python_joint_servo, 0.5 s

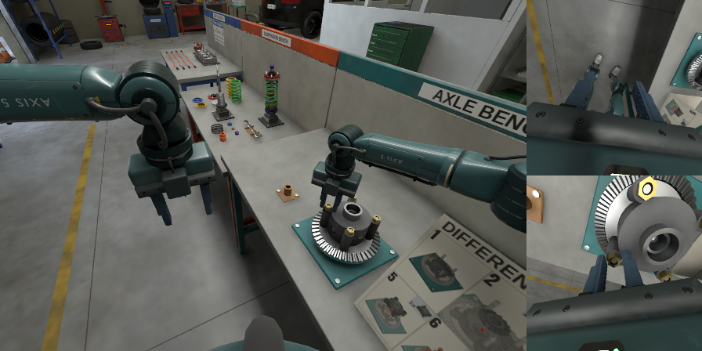R joints 80 29 -93 69 -96 79 -109, 562 -184 139, 1 0 -100, -50 -87 0, 24. L joints 111 40 -103 117 -75 84 -85, 386 133 310, 0 0 -100, 36 -93 0, 58. Torso joints 501. Base. Camera 114 0 619, 77 0 -64, 0 -100 0
right.servo_j([1.390, 0.508, -1.624, 1.213, -1.676, 1.380, -1.898])
right.gripper.move(0.024)
left.servo_j([1.945, 0.701, -1.792, 2.034, -1.306, 1.472, -1.489])
left.gripper.move(0.058)
torso.move(0.501)
base.move(0.000, 0.000, 0.000)

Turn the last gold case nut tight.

right.servo_j([1.397, 0.502, -1.636, 1.202, -1.662, 1.379, -2.640])
right.gripper.move(0.000)
